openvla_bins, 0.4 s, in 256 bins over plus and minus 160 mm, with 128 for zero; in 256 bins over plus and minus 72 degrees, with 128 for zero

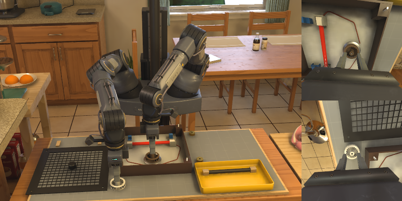R -120 266 1238, 2 90 44, -6 -44 90, 32. L 6 187 1360, 2 90 43, 6 43 -90, 32. Base. Camera 1592, -2 -90 -44

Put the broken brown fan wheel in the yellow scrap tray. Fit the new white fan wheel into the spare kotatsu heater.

127 144 137 128 128 128 73 129 144 136 128 128 128 74 128 128 128
